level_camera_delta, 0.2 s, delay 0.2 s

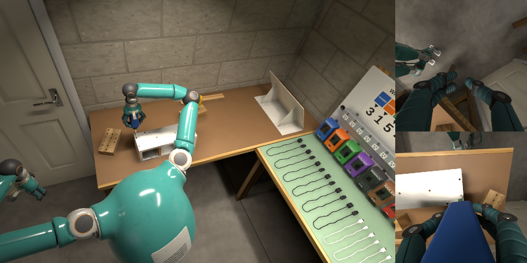R -224 973 830, 0 100 1, -93 0 -36, 35, tips 0 -26 145, 12 25 146, -12 27 146. L -593 1056 437, -1 100 1, -96 -1 29, 14, tips 0 16 146, 12 -15 147, -12 -15 147. Base. Camera 1234, 9 77 64, 99 -12 0

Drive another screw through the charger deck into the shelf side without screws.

R500515501499501499485t500535483i500472489m500470488 L499500501500500500501i500500500m500501500 B500500500
